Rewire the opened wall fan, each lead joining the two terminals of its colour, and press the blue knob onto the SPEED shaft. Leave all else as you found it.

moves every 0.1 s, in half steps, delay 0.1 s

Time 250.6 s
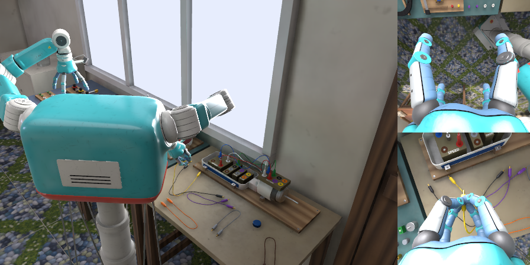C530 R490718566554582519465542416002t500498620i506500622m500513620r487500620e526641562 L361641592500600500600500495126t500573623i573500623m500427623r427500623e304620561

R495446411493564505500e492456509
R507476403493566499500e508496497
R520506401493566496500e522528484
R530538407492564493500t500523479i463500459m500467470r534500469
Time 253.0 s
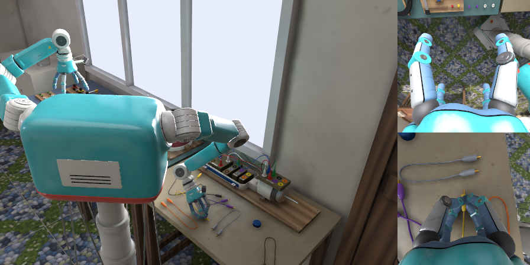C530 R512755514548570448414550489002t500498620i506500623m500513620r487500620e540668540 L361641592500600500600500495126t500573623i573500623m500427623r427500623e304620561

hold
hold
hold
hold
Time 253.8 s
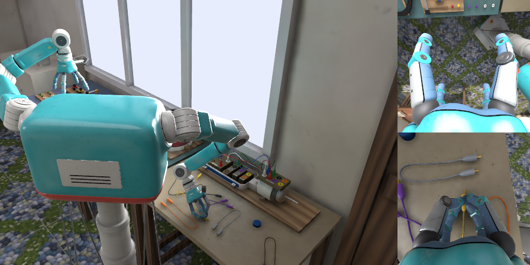C530 R512755514548570448414550489002t500498620i506500623m500513620r487500620e540668540 L361641592500600500600500495126t500573623i573500623m500427623r427500623e304620561

hold
hold
hold
hold
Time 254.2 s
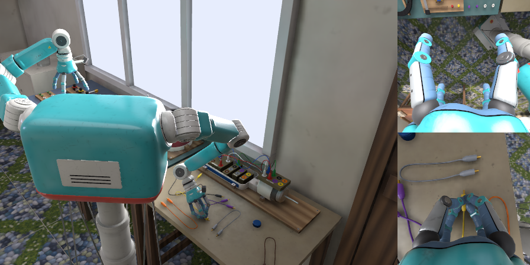C530 R512755514548570448414550489002t500498620i506500623m500513620r487500620e540668540 L361641592500600500600500495126t500573623i573500623m500427623r427500623e304620561

hold
hold
hold
hold
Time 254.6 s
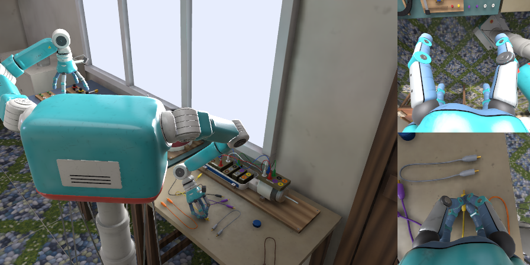C530 R512755514548570448414550489002t500498620i506500623m500513620r487500620e540668540 L361641592500600500600500495126t500573623i573500623m500427623r427500623e304620561

hold
hold
hold
hold
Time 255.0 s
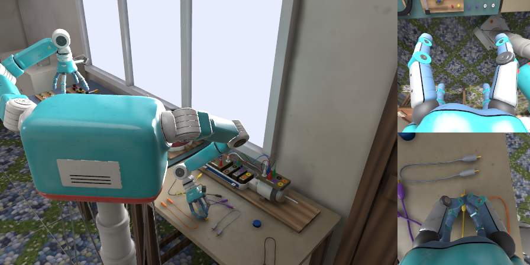C530 R512755514548570448414550489002t500498620i506500623m500513620r487500620e540668540 L361641592500600500600500495126t500573623i573500623m500427623r427500623e304620561

hold
hold
hold
hold
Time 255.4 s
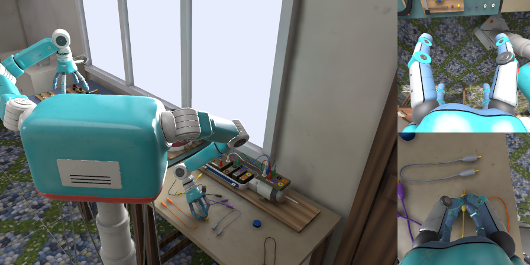C530 R512755514548570448414550489002t500498620i506500623m500513620r487500620e540668540 L361641592500600500600500495126t500573623i573500623m500427623r427500623e304620561

hold
hold
hold
hold
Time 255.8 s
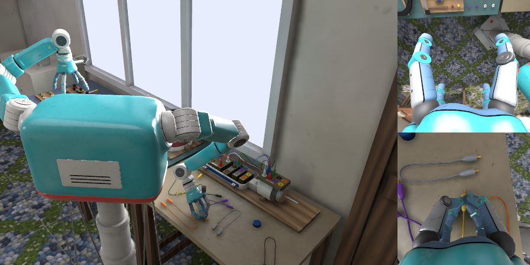C530 R512755514548570448414550489002t500498620i506500623m500513620r487500620e540668540 L361641592500600500600500495126t500573623i573500623m500427623r427500623e304620561

hold
Rt500517487i469500473r526500481
Rt500509494i483500489m500487492r514500492
Rt500499500i499500500m500500501r500500501
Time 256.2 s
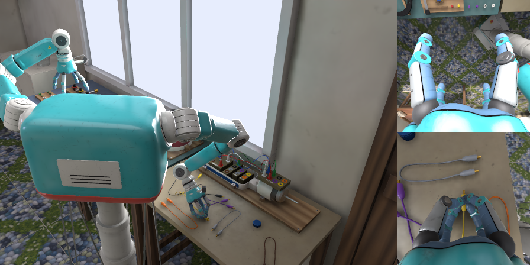C530 R512755514548570448414550489002t500498620i506500623m500514620r487500621e540668540 L361641592500600500600500495126t500573623i573500623m500427623r427500623e304620561

Rt500498500i501500500m500502500r498500500
Rt500497500i502500499m500502500r497500500
Rt500497500i502500499m500503499r497500499
Rt500488501i512500499m500509500r491500500
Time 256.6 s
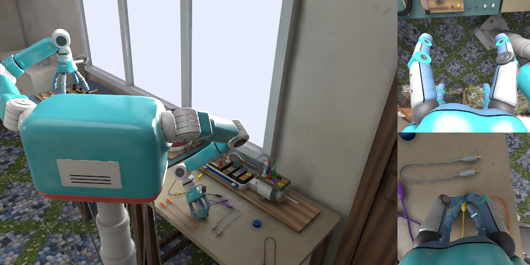C530 R512755514548570448414550489009t500494620i510500623m500517621r484500621e540668540 L361641592500600500600500495126t500573623i573500623m500427623r427500623e304620561

Rt500487502m500513501r488500501
Rt500488502i510500500m500509502r491500502
Rt500493501
Rt500496501m500506503r494500503
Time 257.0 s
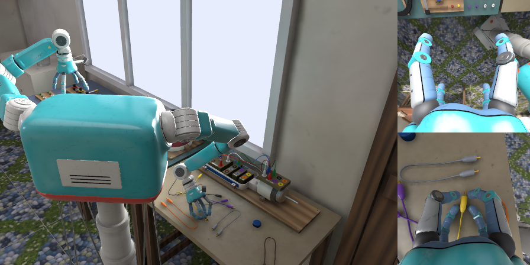C530 R512754514548570447414550489029t500480623i520500623m500523621r478500621e540668540 L361641592500600500600500495126t500573623i573500623m500427623r427500623e304620561

Rm500507503r494500503
R500498500r493500503
Rm500508503r492500503
Rm500508503r492500502
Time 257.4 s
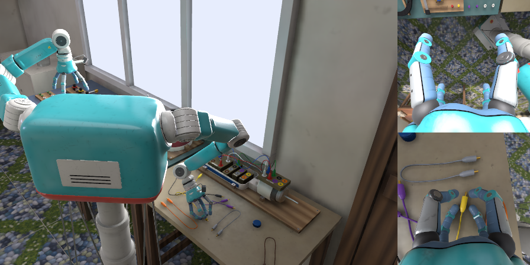C530 R512754514548570447414550489032t500479623i521500623m500524622r477500623e540668540 L361641592500600500600500495126t500573623i573500623m500427623r427500623e304620561

Rm500509503r492500502
Rr491500502
Rm500509502
Rm500510502r491500502
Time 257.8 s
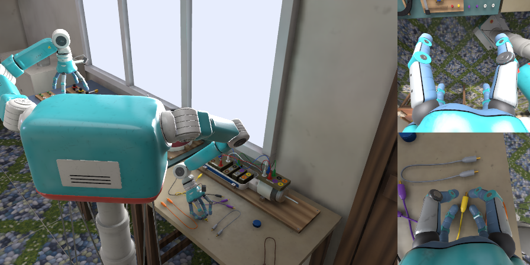C530 R512754514548570447414550489033t500479623i521500623m500525623r475500623e540668540 L361641592500600500600500495126t500573623i573500623m500427623r427500623e304620561

hold
Rm500510502r491500502
Rm500510502r491500502
Rm500511502
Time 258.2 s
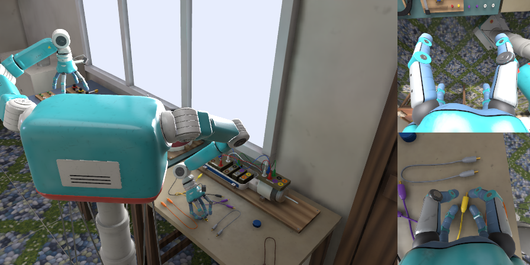C530 R512754514548570447414550489033t500479623i521500623m500526623r475500623e540668540 L361641592500600500600500495126t500573623i573500623m500427623r427500623e304620561

R500500500r490500502
R499490504502498501500m500511502
R497476513503496503500
R487466542503482508500
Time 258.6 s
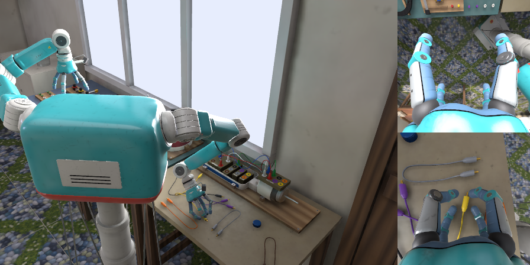C530 R512752515548571449414549488042t500479623i521500623m500534625r467500625e541666541 L361641592500600500600500495126t500573623i573500623m500427623r427500623e304620561

R479462577505466515500m500494499r506500499
R472468600507452519500m500489498r511500498
R468476610508442518500m500487498r512500498
R470482609510436516500
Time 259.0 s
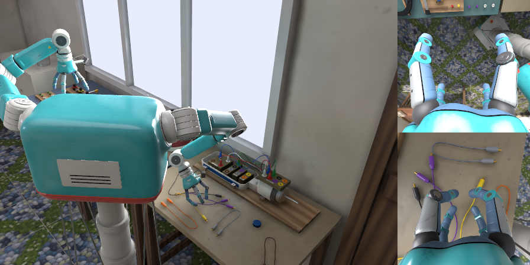C530 R507746535552580469416540462035t500478623i521500623m500527624r474500623e536659549 L361641592500600500600500495126t500573623i573500623m500427623r427500623e304620561

R469484606508432515500
R470484601508432512500
R472486600508430507500e461466535
R473486598510430501500m500499500
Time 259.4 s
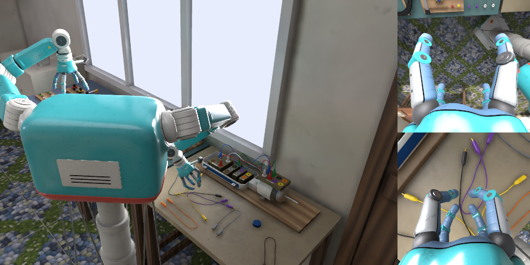C530 R500743558553585500442536427030t500479623i521500623m500522623r478500623e528652557 L361641592500600500600500495126t500573623i573500623m500427623r427500623e304620561

R473486598510430498500
R472486600511430494500
R472486603512432489500
R470488609512434484500
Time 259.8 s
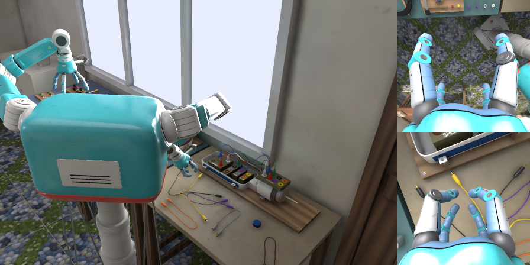C530 R494740581548581533486544411030t500479623i521500623m500522623r478500623e520646563 L361641592500600500600500495126t500573623i573500623m500427623r427500623e304620561

R470494611511438481500
R473514601510446482500
R478534584510458485500
R485540551508474491500
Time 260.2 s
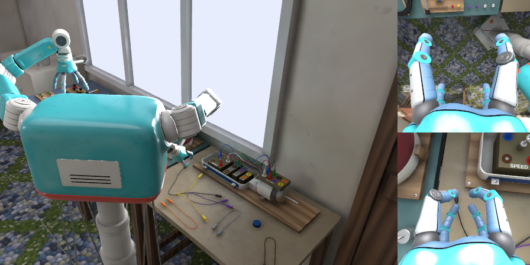C530 R489743604541572556527549417029t500479623i521500623m500522623r478500623e510647566 L361641592500600500600500495126t500573623i573500623m500427623r427500623e304620561

R494534519
R500522500
hold
hold
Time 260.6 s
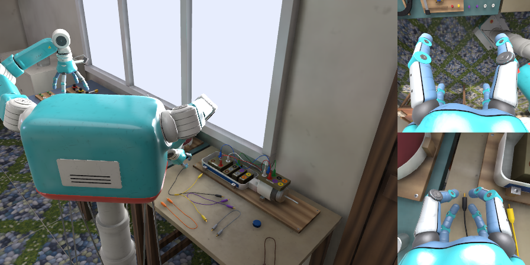C530 R488749607539571559531550419029t500479623i521500623m500522623r478500623e508652565 L361641592500600500600500495126t500573623i573500623m500427623r427500623e304620561

hold
hold
hold
hold
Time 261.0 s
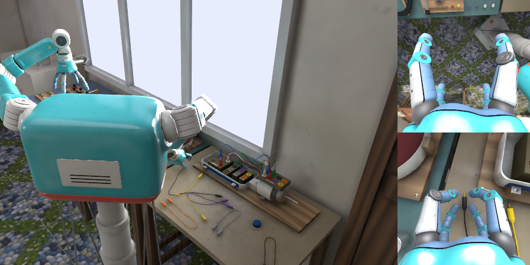C530 R488749606539571559531550419029t500479623i521500623m500522623r478500623e508652565 L361641592500600500600500495126t500573623i573500623m500427623r427500623e304620561

hold
hold
hold
hold
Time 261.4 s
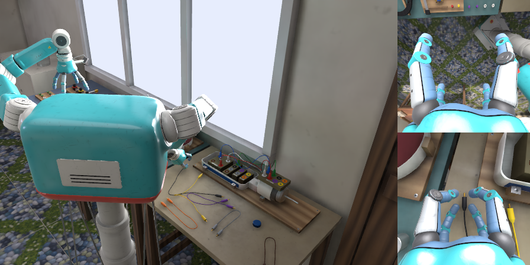C530 R488749606539571559531550419029t500479623i521500623m500522623r478500623e508652565 L361641592500600500600500495126t500573623i573500623m500427623r427500623e304620561

hold
hold
hold
hold
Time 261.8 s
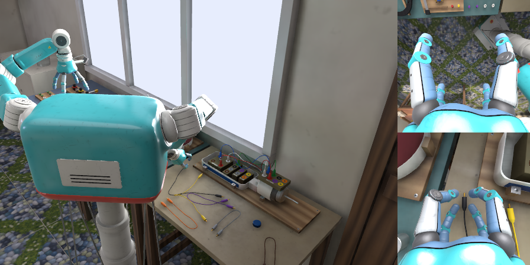C530 R488749606539571559531550419029t500479623i521500623m500522623r478500623e508652565 L361641592500600500600500495126t500573623i573500623m500427623r427500623e304620561

hold
hold
hold
hold
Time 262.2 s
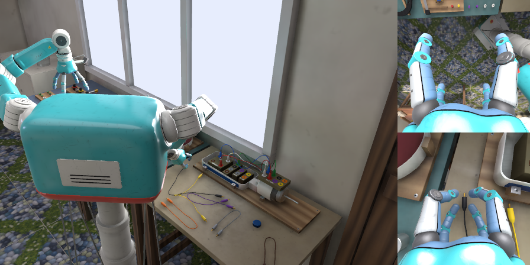C530 R488749606539571559531550419029t500479623i521500623m500522623r478500623e508652565 L361641592500600500600500495126t500573623i573500623m500427623r427500623e304620561

hold
hold
hold
hold
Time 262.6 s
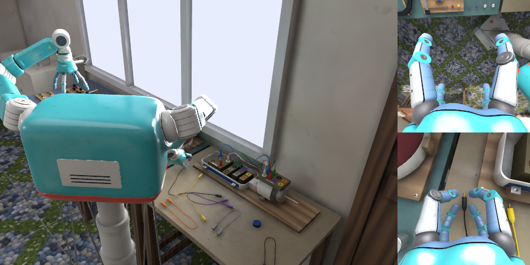C530 R488749606539571559531550419029t500479623i521500623m500522623r478500623e508652565 L361641592500600500600500495126t500573623i573500623m500427623r427500623e304620561

hold
hold
R500506500
R500516500
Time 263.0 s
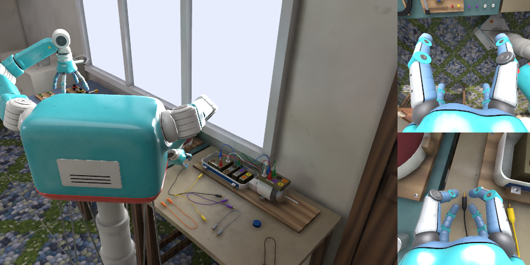C530 R488749607539571559531550419029t500479623i521500623m500522623r478500623e508652565 L361641592500600500600500495126t500573623i573500623m500427623r427500623e304620561

R501526498
R500530500
R500526500
R500516500
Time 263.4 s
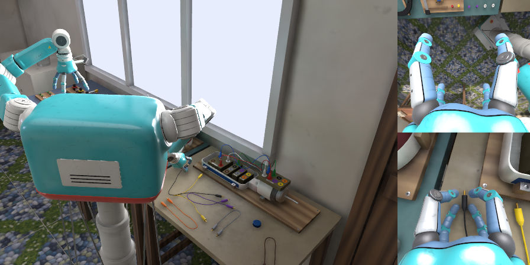C530 R488755607539570559531550419027t500479623i521500623m500519622r481500622e506657564 L361641592500600500600500495126t500573623i573500623m500427623r427500623e304620561

Rt500505500i495500500m500498501r502500501
R503512497m500499502
R503510497498502499500t500505500i495500500m500502502r498500502
Rt500505500i495500500m500506502r494500502
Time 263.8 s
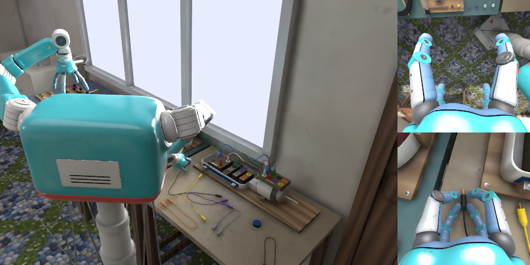C530 R487755607539570559531550419018t500483623i517500623m500515621r485500621e506658564 L361641592500600500600500495126t500573623i573500623m500427623r427500623e304620561

Rt500505500i495500500
Rt500505500i495500500
Rt500505500i495500500
Rt500505500i494500500
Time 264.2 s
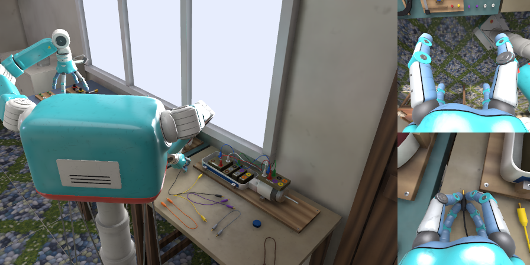C530 R488755607540570559531550419013t500489623i512500623m500515621r484500620e506658564 L361641592500600500600500495126t500573623i573500623m500427623r427500623e304620561

Rt500505500i494500500
Rt500505500i494500500
Rt500505500i494500500
Rt500507495i489500493m500495498r504500499
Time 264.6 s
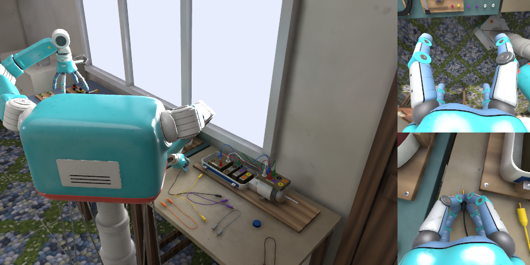C530 R488755607540570559531550419009t500493624i508500625m500515621r484500620e506658564 L361641592500600500600500495126t500573623i573500623m500427623r427500623e304620561

Rt500520485i472500476m500478486r522500487
Rt500529472i461500456m500465470r535500471
Rt500530471i461500453m500464467r536500467
Ri461500455
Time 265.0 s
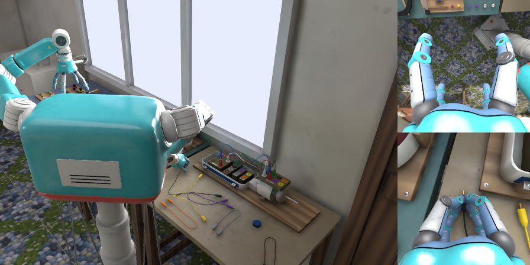C530 R488755607540570559531550419003t500496621i506500622m500513620r486500620e505658564 L361641592500600500600500495126t500573623i573500623m500427623r427500623e304620561

Rt500528474r535500468
hold
hold
hold
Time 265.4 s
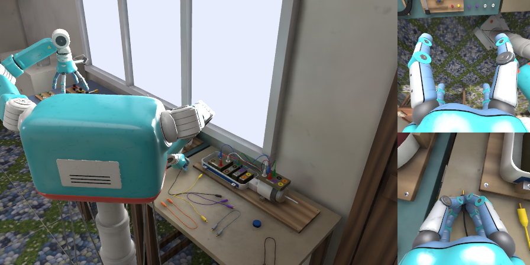C530 R488755607540570559531551420003t500496621i506500622m500513620r487500620e505658564 L361641592500600500600500495126t500573623i573500623m500427623r427500623e304620561

hold
hold
hold
hold
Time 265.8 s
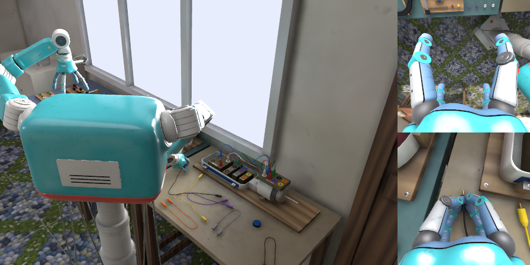C530 R488755607540570559531551420003t500496621i506500622m500513620r487500620e505658564 L361641592500600500600500495126t500573623i573500623m500427623r427500623e304620561

hold
hold
hold
hold
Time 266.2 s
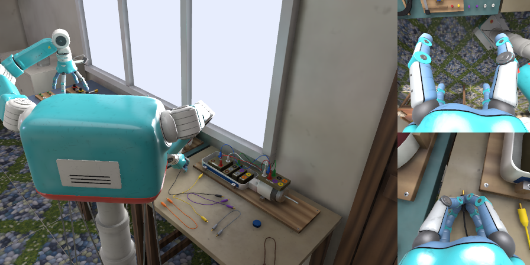C530 R488755607540570559531551420003t500496621i506500622m500513620r487500620e505658564 L361641592500600500600500495126t500573623i573500623m500427623r427500623e304620561

hold
hold
hold
hold
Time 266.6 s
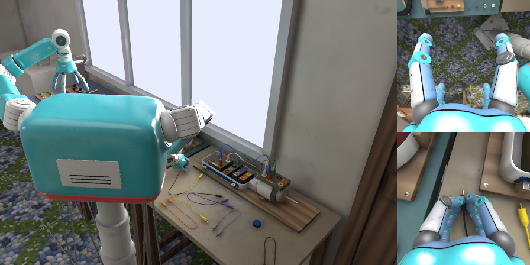C530 R488755607540570559531551420003t500496621i506500622m500513620r487500620e505658564 L361641592500600500600500495126t500573623i573500623m500427623r427500623e304620561

hold
hold
hold
hold
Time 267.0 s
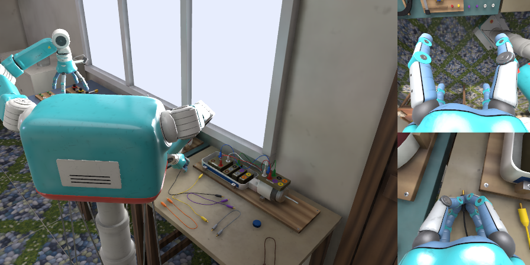C530 R488755607540570559531551420003t500496621i506500622m500513620r487500620e505658564 L361641592500600500600500495126t500573623i573500623m500427623r427500623e304620561

hold
hold
hold
hold
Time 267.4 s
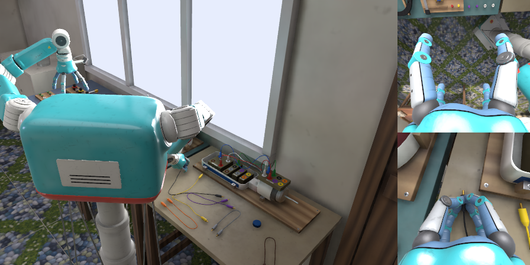C530 R488755607540570559531551420003t500496621i506500622m500513620r487500620e505658564 L361641592500600500600500495126t500573623i573500623m500427623r427500623e304620561

hold
hold
hold
hold
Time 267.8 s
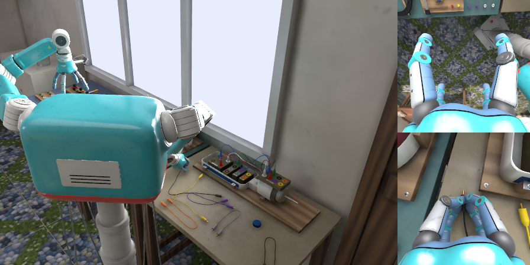C530 R488755607540570559531551420003t500496621i506500622m500513620r487500620e505658564 L361641592500600500600500495126t500573623i573500623m500427623r427500623e304620561

hold
hold
hold
hold
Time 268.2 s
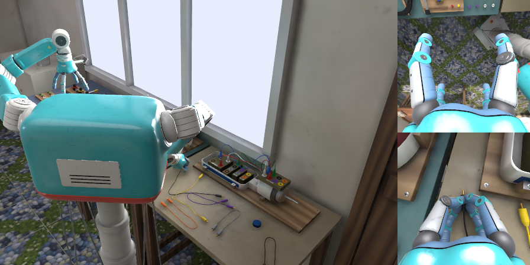C530 R488755607540570559531551420003t500496621i506500622m500513620r487500620e505658564 L361641592500600500600500495126t500573623i573500623m500427623r427500623e304620561

hold
hold
hold
hold
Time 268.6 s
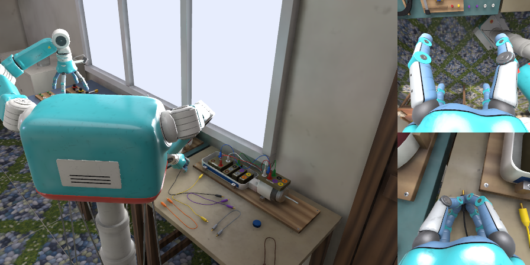C530 R488755607540570559531551420003t500496621i506500622m500513620r487500620e505658564 L361641592500600500600500495126t500573623i573500623m500427623r427500623e304620561

hold
hold
hold
hold
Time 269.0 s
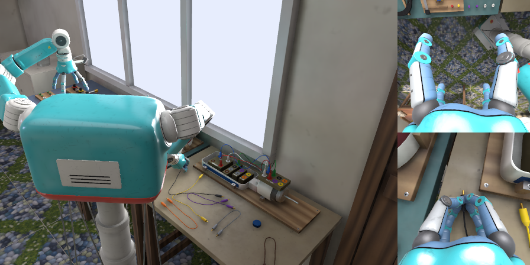C530 R488755607540570559531551420003t500496621i506500622m500513620r487500620e505658564 L361641592500600500600500495126t500573623i573500623m500427623r427500623e304620561

hold
hold
hold
hold
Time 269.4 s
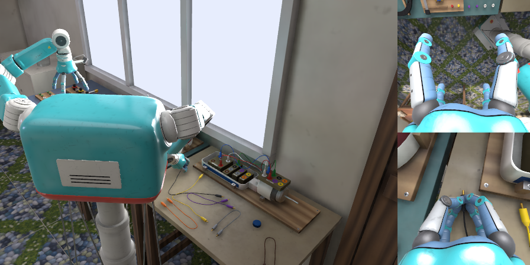C530 R488755607540570559531551420003t500496621i506500622m500513620r487500620e505658564 L361641592500600500600500495126t500573623i573500623m500427623r427500623e304620561

R502490494e505486504
R507470492499502504500e513468509
R517444483508516515500t500526475
R530430468518532529500t500522481i465500465m500469475r530500476
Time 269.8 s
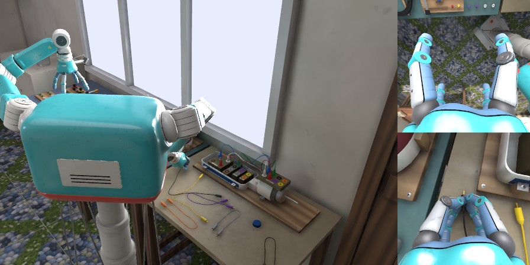C530 R489750605539571559525553419002t500498620i505500622m500513620r487500620e509653565 L361641592500600500600500495126t500573623i573500623m500427623r427500623e304620561

R539436457523542538500t500519486i469500472m500473481r526500482
R545450454526548544500t500521482i466500466m500470476r529500477
R545464454526550546500t500524479i463500461m500467471r532500472
R544470456526552546500t500523479i464500462m500467472r532500473
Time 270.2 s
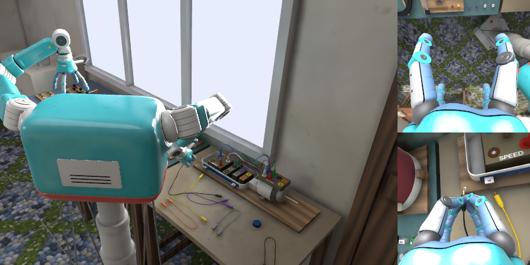C530 R498739596537572559480568429002t500498620i506500622m500513620r487500620e527648559 L361641592500600500600500495126t500573623i573500623m500427623r427500623e304620561

R544474456526552544500t500519485i469500472m500473480r526500481
R541476456526552544500
R538476459525552545500
R540478460525552545500
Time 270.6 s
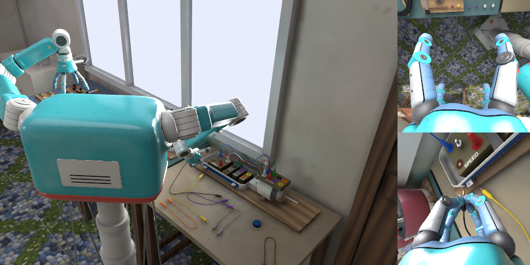C530 R507734587536573558435564459002t500498620i506500622m500513620r487500620e542648548 L361641592500600500600500495126t500573623i573500623m500427623r427500623e304620561

R540478460525552545500e554498444
R538478462525552545500
R540478463525552545500
R543480466523552544500
